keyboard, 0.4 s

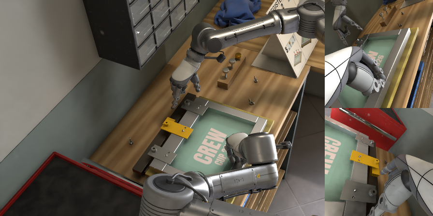R -25 1024 1000, 0 100 -3, -80 -2 -60, 71, tips 9 -8 134, 17 110 135, 6 47 84, -11 43 72. L 136 1049 735, 0 100 1, 36 1 -93, 0, tips 18 -46 132, 24 -56 134, 6 -58 134, -11 -61 131. Base. Camera 1926, -8 73 68, 99 11 0

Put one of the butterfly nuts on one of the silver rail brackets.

R> a5 r2 s2 e2 x5 thumb 1 6 0 index -1 -6 1 middle 0 1 -4 L> thumb 0 -2 -1 index 0 1 -1 middle 0 1 0
